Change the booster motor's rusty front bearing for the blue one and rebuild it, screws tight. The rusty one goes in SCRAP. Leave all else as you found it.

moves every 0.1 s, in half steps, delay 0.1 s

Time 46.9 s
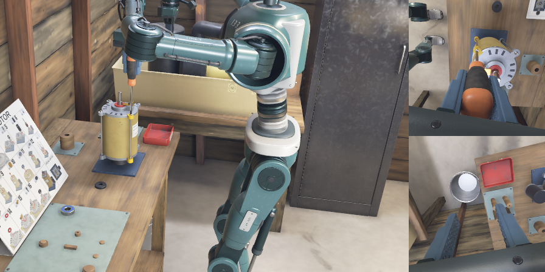C526 R480636733500600500490500400050e537590779 L455641646500600500401500516029e472592573

L498504499500380500500
L498504499500378500500
L498504499502378501500e502488499
L498504499502380501500
L500504500500380500500
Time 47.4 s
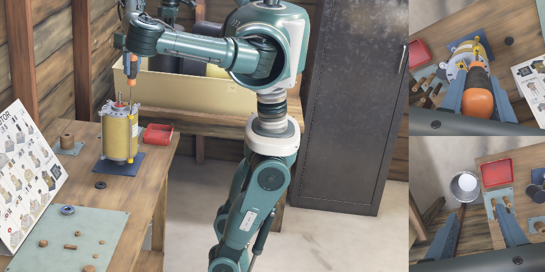C526 R480636733500600500490500400050e537590779 L455641646500600500440500420029e472589573

L500504500500380500500e504484501
L498504499500378500500
L498506499500380500500
L500506500500380500500
L500506500500380500500e504484501
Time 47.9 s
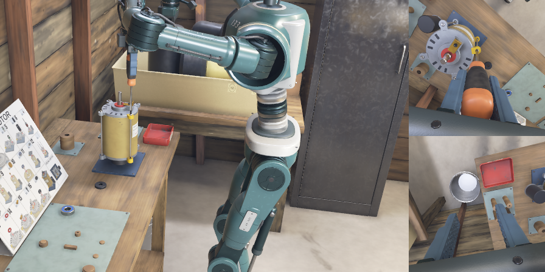C526 R480636733500600500490500400050e537590779 L455640646500600500543500410029e473586573

L501506498500380500500
L501506498500386500500
L501506498500426500500
hold
hold
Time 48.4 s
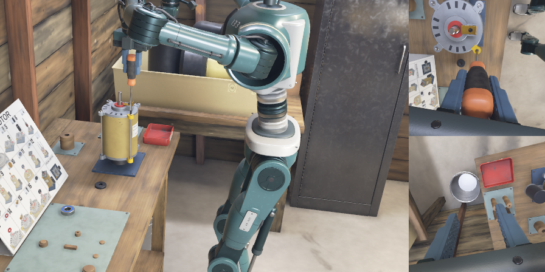C526 R480636733500600500490500400050e537590779 L455640646499600500597500474029e474583573

hold
L498494499
L500486500500508500500
L500486500500548500500e502492501
L500492500498592499500
L500498500498614499500
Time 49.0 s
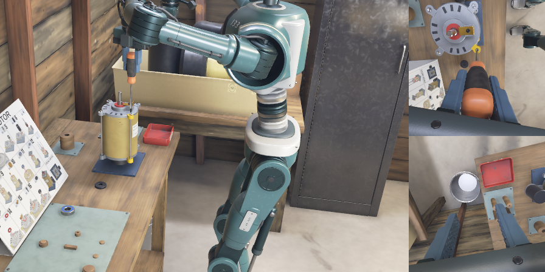C526 R480636733500600500490500400050e537590779 L455638646500600500588500453029e474582573

L500500500500618500500
L500500500500618500500e497514497
L500500500500620500500
L500500500498620499500
L500500500498620499500e498510501
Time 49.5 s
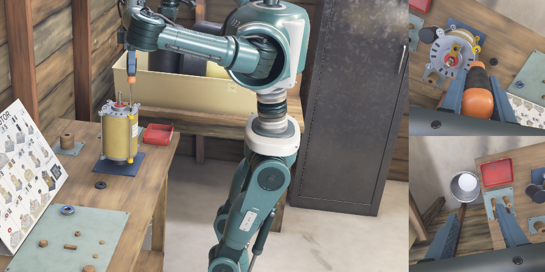C526 R480636733500600500490500400050e537590779 L455638646500600500500500400029e473586573

L500498500500620500500
L502498501500620500500
L500500500499620502500
L500500500499620502500e498510499
L501500498498618499500
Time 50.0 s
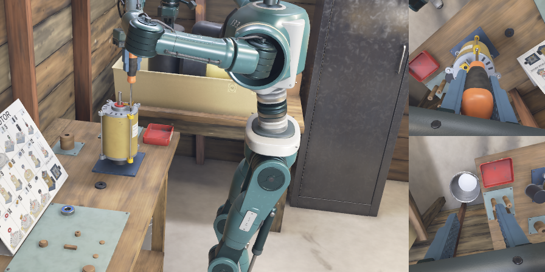C526 R480636733500600500490500400050e537590779 L455638646500600500411500454029e472590573

L500500500498618499500e498508499
L500500500500620500500
L500500500500620500500
L500502500499620502500e499506502
L500502500499618502500
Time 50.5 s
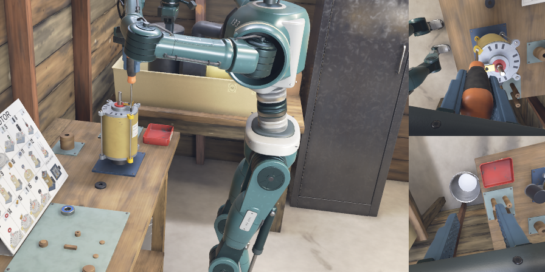C526 R480636733500600500490500400050e537589779 L455638645500600500418500557029e471593573

L500502500498618499500
L498502499498620499500
L500502500500620500500e499504502
L500502500500612500500
L500508500500572500500
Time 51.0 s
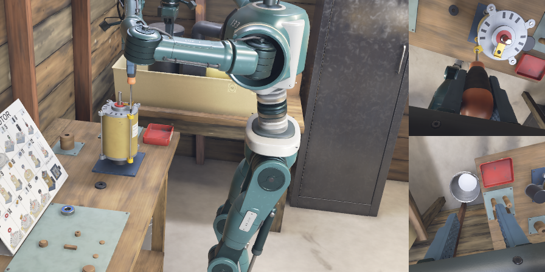C526 R480636733500600500490500400050e537590779 L455639645500600500511500599029e471595573

L500514500500520500500
L500510500500456500500
L500504500500408500500
L500504500500384500500e501494498
L500504500500378500500
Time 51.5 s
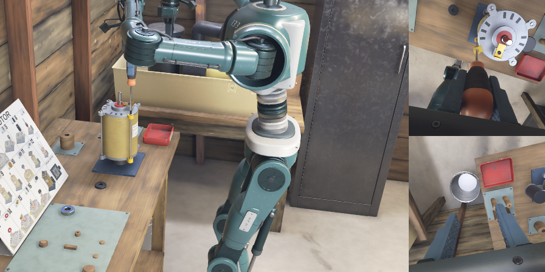C526 R480636733500600500490500400050e537590779 L455641646500600500490500599029e471596573

L500504500502378501500
L500504500502380501500e502488499
L500504500500380500500
L500504500500378500500
L498504499500378500500
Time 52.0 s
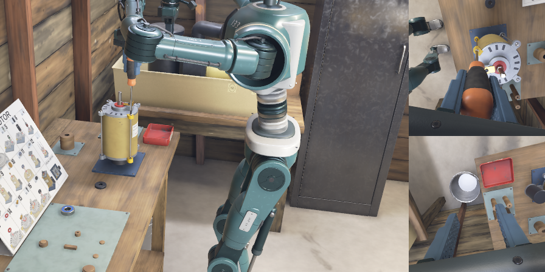C526 R480636733500600500490500400050e537590779 L455640646500600500407500537029e471593573

L498504499502378501500e501492496
L498504499502378501500
L498504499500378500500
L498504499500380500500e502490499
L500504500500380500500
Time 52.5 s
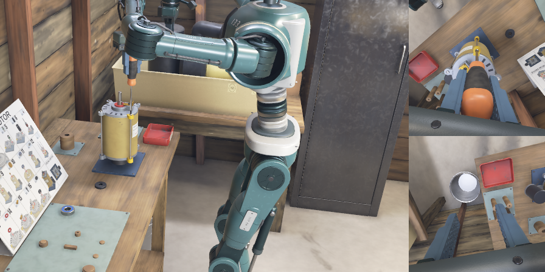C526 R480636733500600500490500400050e537589779 L455640646500600500424500435029e472592573

L500504500500378500500e503488497
L498504499500378500500
L498504499500378500500e502488499
L498504499500378500500
L500504500500378500500e504484499
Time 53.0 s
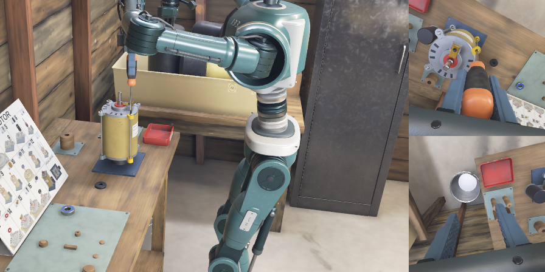C526 R480636733500600500490500400050e537589779 L455640646500600500523500403029e472588573

L500504500500380500500
L500504500500380500500
L501504498500388500500
L501506498500426500500
L501506498500470500500
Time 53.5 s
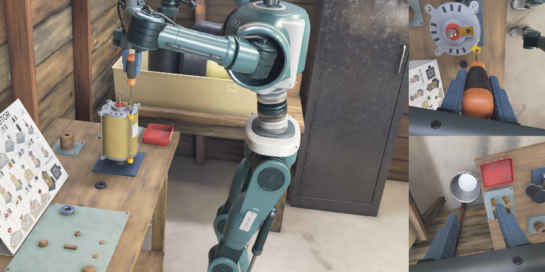C526 R480636733500600500490500400050e537590779 L455640646500600500595500469029e473585573

hold
L498506499
L498504499
L500494500
L500486500500508500500e504484501
